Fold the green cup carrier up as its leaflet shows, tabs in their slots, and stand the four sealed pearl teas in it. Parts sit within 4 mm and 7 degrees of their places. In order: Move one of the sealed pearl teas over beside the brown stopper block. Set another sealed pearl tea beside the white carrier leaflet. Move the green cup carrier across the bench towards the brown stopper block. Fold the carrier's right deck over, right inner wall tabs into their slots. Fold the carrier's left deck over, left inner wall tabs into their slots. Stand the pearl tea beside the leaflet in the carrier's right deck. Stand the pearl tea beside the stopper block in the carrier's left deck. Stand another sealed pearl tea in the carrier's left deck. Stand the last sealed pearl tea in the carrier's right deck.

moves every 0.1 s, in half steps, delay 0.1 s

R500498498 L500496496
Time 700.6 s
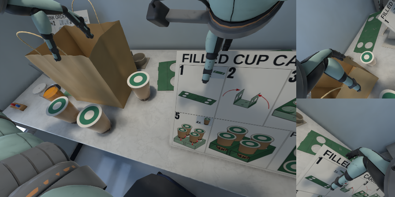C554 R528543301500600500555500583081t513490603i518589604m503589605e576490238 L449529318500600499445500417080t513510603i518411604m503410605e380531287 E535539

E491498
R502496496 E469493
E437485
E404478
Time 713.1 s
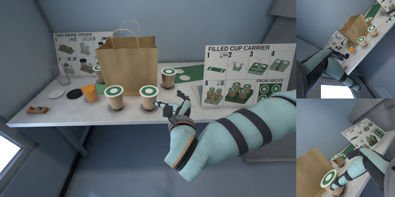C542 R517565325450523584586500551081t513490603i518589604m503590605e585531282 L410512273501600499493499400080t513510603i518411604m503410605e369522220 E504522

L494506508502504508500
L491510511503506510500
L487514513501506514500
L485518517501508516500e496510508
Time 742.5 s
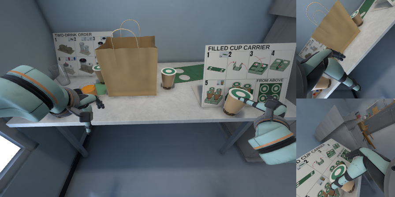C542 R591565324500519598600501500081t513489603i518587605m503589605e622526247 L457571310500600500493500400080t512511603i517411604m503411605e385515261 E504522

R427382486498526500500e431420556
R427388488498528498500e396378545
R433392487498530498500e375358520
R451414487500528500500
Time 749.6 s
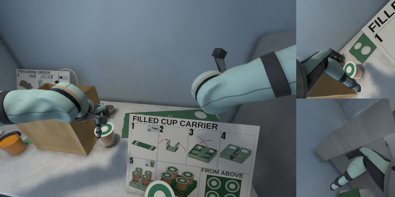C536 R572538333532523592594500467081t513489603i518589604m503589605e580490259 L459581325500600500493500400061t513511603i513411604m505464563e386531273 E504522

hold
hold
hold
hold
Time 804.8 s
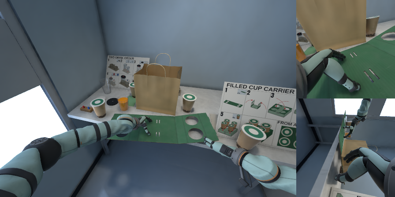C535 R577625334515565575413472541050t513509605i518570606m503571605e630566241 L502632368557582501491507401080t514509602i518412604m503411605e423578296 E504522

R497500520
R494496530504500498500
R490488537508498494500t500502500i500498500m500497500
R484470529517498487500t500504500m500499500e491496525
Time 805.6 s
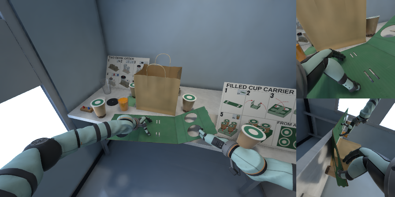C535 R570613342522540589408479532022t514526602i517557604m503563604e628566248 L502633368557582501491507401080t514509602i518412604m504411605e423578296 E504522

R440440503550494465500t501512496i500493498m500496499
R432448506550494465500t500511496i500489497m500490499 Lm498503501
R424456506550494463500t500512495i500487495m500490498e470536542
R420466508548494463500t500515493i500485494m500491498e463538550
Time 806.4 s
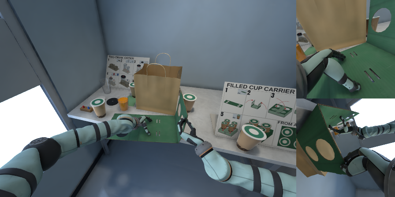C535 R543594343516468593402504518000t516538600i519548604m503548603e617581258 L502632368557582501491508401080t514509602i518412604m504412605e423578296 E504522

R502498500t496499500i499497499m500501500e475586449 Lt493495500m497502500
Rt496497501i499499500m500502501e465586450
Rt497499501m500500501e455582452
Rt499499501i500500501m500500501e450576457
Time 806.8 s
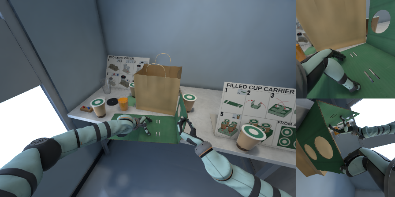C535 R543594343516468593402505518002t513534602i518548604m503550604e612600248 L502632368557582501491508401080t514509602i518412604m503411605e423578296 E504522

Rt500498501m500500501e448564465
Re450552473
R500500500t500493502i500504501m500503501e457540478 Lm498503501
Rt500492501i500505500m500504500e467528486
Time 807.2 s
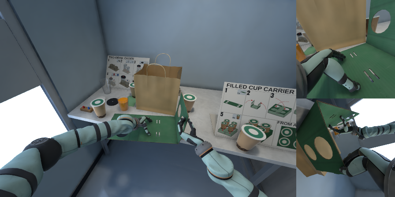C535 R543594343516468593402505518005t513531604i518548605m503550605e602613240 L502632368557582501491507401080t514508602i518412604m503411605e423578296 E504522

Rt500492501i500505500e473522489
Re476516493
Re480514495
R498498500 Lm498504501
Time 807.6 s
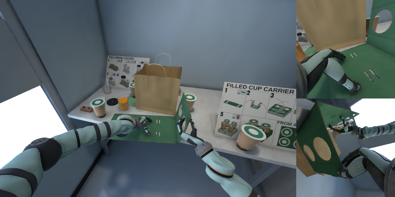C535 R544594343516468593402505518019t513522605i518553605m503553605e596618236 L502632368557582501491508401080t514509602i518412604m503411605e423579296 E504522

R484498503508500494500t499503499i500496500m500495500
R462496506521498485500
R458496508523496483500i500496500m500495500
R472496506515498487500t500501500i500496500m500495500
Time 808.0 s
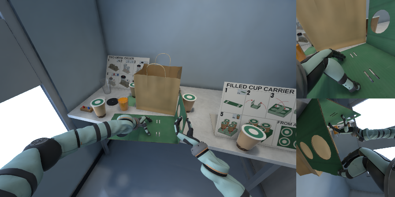C535 R538593344513458590402509518014t513523605i518551605m503549605e591621236 L502632368557582501491508401080t514509602i518412604m503411605e423579296 E504522

R490498503508500494500i500496500m500495500
R500498502i500496500m500495500
R504498502i500495500m500496500
R504498502i500495500
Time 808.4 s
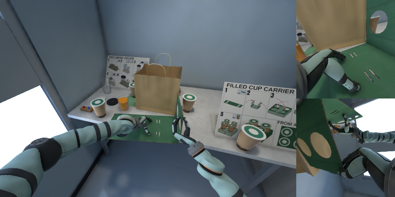C535 R536593344510452587402512518010t513523605i518546605m503544605e587622237 L502632368557582501491508401080t514509602i518412604m503411605e423579296 E504522

R504498502t500506499i500498499m500499499
R504498502t501518495i499493496m501496498
Rt503530487i499486491m501492495
R500500502500498496500t505533481i498482488m501490493
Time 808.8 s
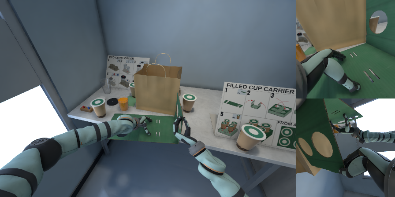C535 R537593344510452587402512518000t513529604i517541604m504541604e588622237 L502632368557582502491508401080t514509602i518412604m503411605e423579296 E504522

R490500503497496484500t504530483i499481489
R478502503492494468500t504530483i499480488m501489494
R466504504489492453500e583424556
R458508504487490437500e591386581
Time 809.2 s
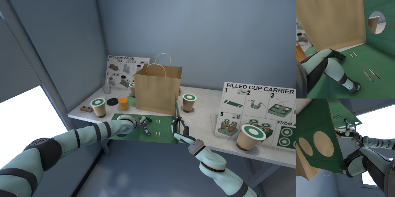C535 R534593345499454589405529515000t513531603i517541603m503540604e595617242 L502632368557582501491508401080t514509602i518412604m503411605e423579296 E504522

R454510506482488427500e582350604
R456512506480488425500
R456516506478490425500
R458518508476492425500
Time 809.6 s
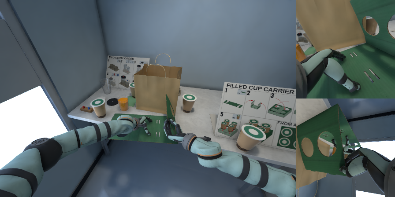C535 R523597346472471591434575503000t514531603i517542604m503539604e610589263 L502633368557582502491508401080t514509602i518412604m504411605e423579296 E504522

R462520506474494425500
R470518504476496423500
R482514501478498423500t502529484i498478486m501492495
R498510500478500423500
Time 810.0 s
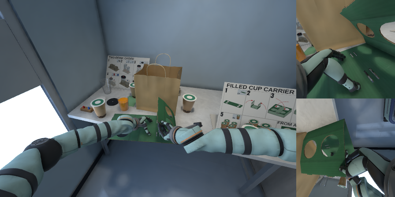C535 R515602346461503592485598490000t515532603i517542604m503538603e600558282 L503633368557582502491508401080t514508602i518412604m504411605e423579296 E504522

R508508498480500423500
R514506497482502423500 Lm497505500
R514508497484502423500
R512512497486502423500
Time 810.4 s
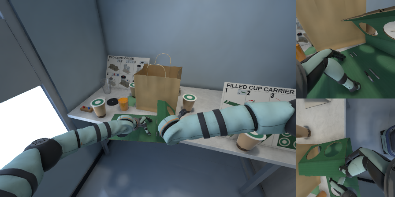C535 R518604346472532590542589481000t516532603i518542604m504538603e582541290 L502633368557582502491508401080t515508602i518412604m503411605e423579296 E504522

R508516498486504423500
R506520498488504423500t499529484i498477485m500493495 Lm498504501
R504522498490500422500
R504524498490500422500
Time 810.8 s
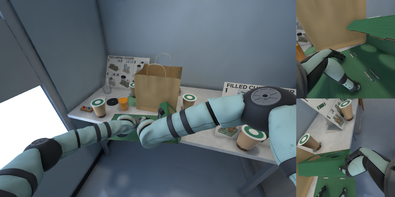C535 R520608346497548588584549477000t515532603i517542604m504538604e560536293 L503633368557582502491508401080t515508602i518412604m503411605e423579296 E504522

R506526496490500422500e406556497
R508526496490500424500e426576494 Lt492496500
R506528498488496431500i498478487e437580491 Lm498504501
R500532498489490439500
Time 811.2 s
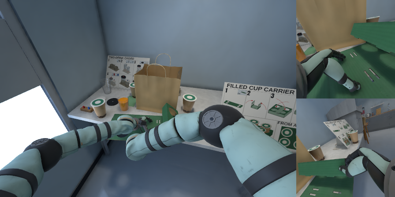C535 R523613346524546586597494477000t516532603i517543604m504538603e540547292 L503633368557582502492508401080t515508602i518412604m503411605e424579296 E504522

R492536496489482453500t497527485i498478486
R482540499488476471500e500560494 Lm498505501
R476542499487474485500e518556499 Lm498505502
R476544501488476495500t494526486 Lt491496500
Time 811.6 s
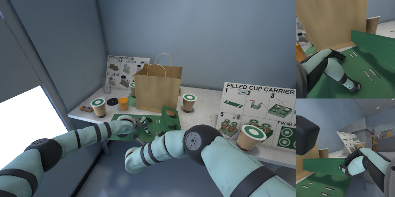C535 R521619346527542586592464489000t518533602i517543605m504537603e533559290 L503633368557582502492508401080t515508602i518412604m503411605e424579296 E504522

R480538501490480501500
R484528499492486504500
R492518498t492526485m500495497e514518499
R498508498496496504500 Lm498504501
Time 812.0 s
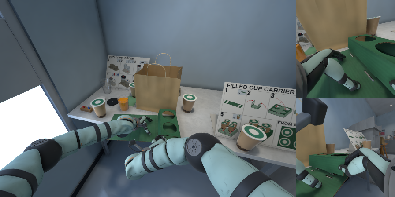C535 R515627346517547587592461503000t519534603i517543605m504536602e534566289 L503632368557582503492509401080t515507602i518412604m503412606e423579296 E504522

hold
hold
Rt491526485i498477485m500496497 Lt490497500
Lm499504500
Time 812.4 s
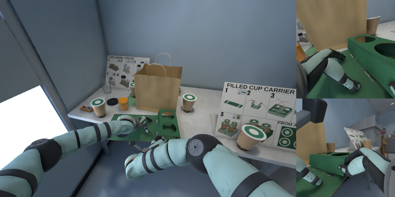C535 R515627346516547587592462504000t519534603i517543605m504536603e536568289 L503632368557582503492509401080t515507602i518412604m503412606e423579296 E504522

Rt490526485
Lt490496500
hold
Rt489525485
hold
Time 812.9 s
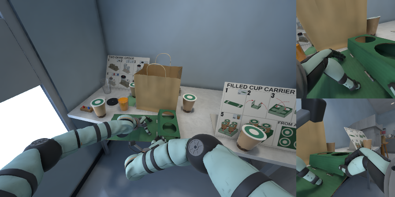C535 R515627346515547587592462504000t518534603i517543605m504537603e536568289 L503632368557582502492508401080t515507603i518412604m503411605e423579296 E504522

hold
hold
Ri498476484m500496498
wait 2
Rm501495497
hold
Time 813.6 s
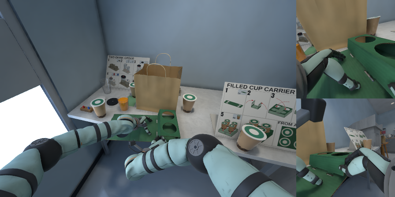C535 R515627346515547587593462504000t518534603i517543605m503536603e536568289 L503632368557582502492508401080t515507603i518412604m503411605e423579296 E504522

hold
Ri498475484m500497498 Lt489496500
hold
hold
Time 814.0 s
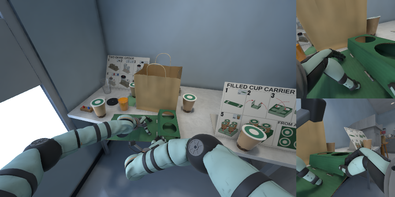C535 R515627346515547587593462504000t518534603i517543605m504537603e536568289 L503632368557582502492508401080t515507603i518412604m503412605e423579296 E504522

Lm499503501
hold
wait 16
R502498498496498494500
R504500498493498488500
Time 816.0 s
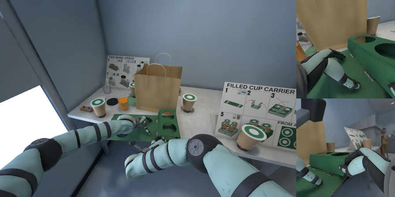C535 R515627346516547587592462504000t518534603i517543605m504537603e536568289 L503632368557582502492508401080t515507603i518412604m503411605e423579296 E504522

R506500498491498480500
R506500498489498477500
R506500498491498478500
R504500498493498484500
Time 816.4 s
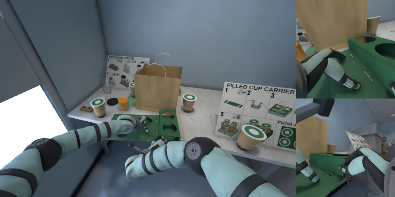C535 R516628346522548585586449506000t518534602i517543605m504537603e535569288 L503632368557582502492508401080t515507603i518412604m503411605e423579296 E504522

R502498498494498492500
hold
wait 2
R502498498
R504498496
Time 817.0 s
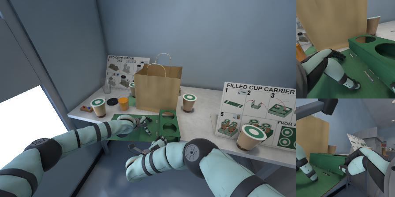C535 R516628346524548584583445507000t519534602i517543605m504537603e534570288 L503632368557582502492508401080t515507603i518412604m503411605e423579296 E504522

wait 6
Lm500502500
Rt489526485i498475483
hold
hold
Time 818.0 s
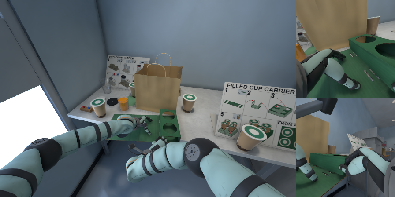C535 R517628346524548584583445507000t519534602i517543605m504537603e534570288 L503632368557582502492507401080t515507603i518412604m504411605e423579296 E504522

hold
Lm499503501
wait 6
Lt490497499
hold
hold
hold
Lm499502501
hold
hold
hold
hold
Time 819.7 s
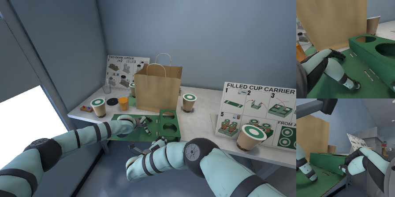C535 R517628346524548584583445507000t519534602i517543605m504537603e534570288 L503632368557582502492508401080t515507603i518412604m504412605e423579296 E504522

hold
Lm499503501
Lt490497500
hold
hold
Lm499502501
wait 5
R502498496496500496500 Lm499502500
R502498496494500494500
R500500496494498494500
R500500498494498496500
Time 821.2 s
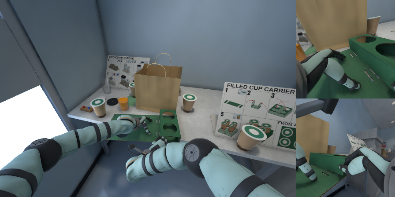C535 R517628346526548584582444508000t519534602i517543605m504537603e534570288 L503632368557582502492508401080t515507603i518412604m504412605e423579296 E504522

R500504498
R500506498e508514498
R502508498e512516499
Re512512499
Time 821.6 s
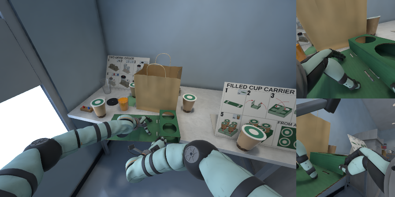C535 R516629346526549583581442508000t519535602i517544605m504537603e534572287 L502632368557582502492508401080t515507603i518412604m504411605e423579296 E504522

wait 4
Lm498502501
hold
hold
Lt491497499
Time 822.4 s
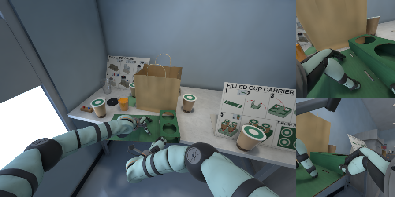C535 R516630346526549583581442508000t519535602i517544605m504537603e535574287 L503633369557582502492508401080t515507603i518412604m503411605e424579296 E504522

hold
hold
Lt491497500
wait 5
Lm498502500
hold
hold
hold
hold
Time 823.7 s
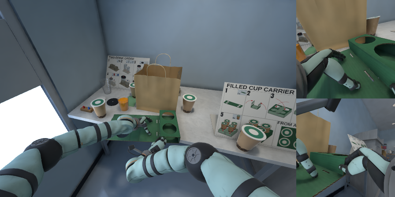C535 R516630346526549583581442508000t519535602i517544605m504537603e535574287 L503633369557582502492508401080t515507603i518412604m504411605e424579296 E504522

hold
hold
hold
hold
Lm499503501
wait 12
R504502498498498508500 Lt490497499
R504504498503496518500
R504504496508494530500
R506504496510492540500t493519490i498480489 Lt490497500
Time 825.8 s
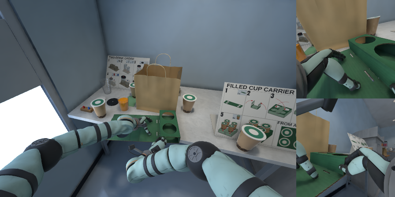C535 R516630346522549585584447508000t519535602i517544605m504537603e537573288 L503633369557582502492508401080t515507603i518412604m504411605e424579296 E504522

R506504496510492542500t496507497i499493497m500498499
R506504498510492542500t500500499i500501500m500500499 Lm498503500
R504502498510492538500t500500499i500502500m500501499
R502500500510494534500t499500499i500503500
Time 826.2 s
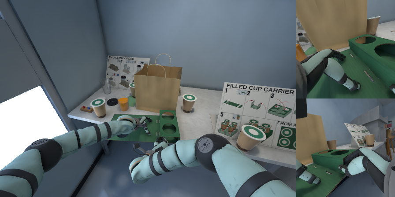C535 R516630346503546589596473510000t519532603i517544605m503539604e543569291 L502633369557582502492508401080t515508603i518412604m504412605e423579296 E504522

R502498500510496530500t499500500i500503500m500501500 Lm498503501
R502498500507496524500t499499500i500503500m500501500
R502498502505498516500
R502498502505498510500
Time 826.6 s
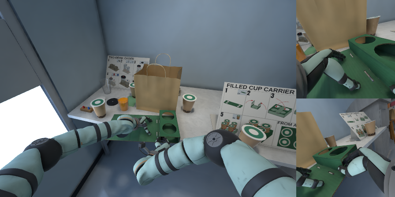C535 R516630346490540591599494513002t519530603i517547605m503542604e548567292 L502633368557582502492508401080t515507603i518412604m503411605e423579296 E504522

Rm501500499
R500498498t500500499
R500498492 Lm499503501
R497498480m500499499
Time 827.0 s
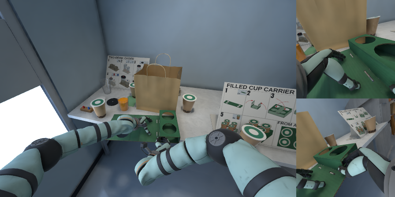C535 R516630346487537592599498514004t518530603i518549605m504543604e549567292 L502633368557582502492508401080t515507603i518412604m503411605e423579296 E504522

R496498466t495497502i500501500m500503501
R496500456i500499500m500506502
R498500462t496504500i500495499m500504501
R499498474t498500501i500501500m500504501
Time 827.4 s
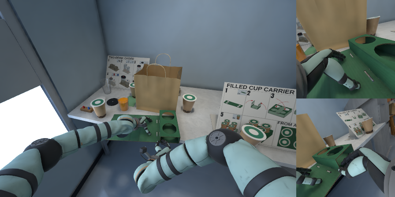C535 R516630339487537592599498514007t515527604i518549605m504546604e550567292 L502633368557582502492508401080t515507603i518412604m503411605e423579296 E504522

R499498486t499500501
hold
R500500500
hold
